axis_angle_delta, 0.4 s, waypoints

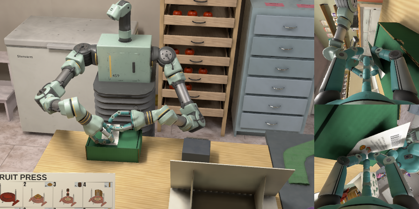R 546 -17 894, -19 59 -79, -25 75 62, 6, tips 0 -9 145, 11 6 147, -10 6 147. L 477 -15 927, 17 -97 -15, -54 3 -84, 22, tips 0 22 147, 15 -8 146, -16 -9 147. Base. Camera 1977 223 1938, -86 -2 -51, -4 100 2

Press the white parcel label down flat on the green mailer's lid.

right position: 0.1 0.0 -0.7; rotation: -0.75 0.54 -0.38 0.4; gripper: 2.1; thumb: 0.0 -2.2 0.7; index: 0.0 0.0 -0.1; middle: 0.0 0.0 0.0
left position: -0.6 0.0 0.4; rotation: -0.21 0.48 -0.85 0.2; gripper: 2.0; thumb: 0.0 -0.3 0.0; index: 0.0 0.0 0.0; middle: 0.1 0.1 -0.1
base: 0.0 0.0 0.0
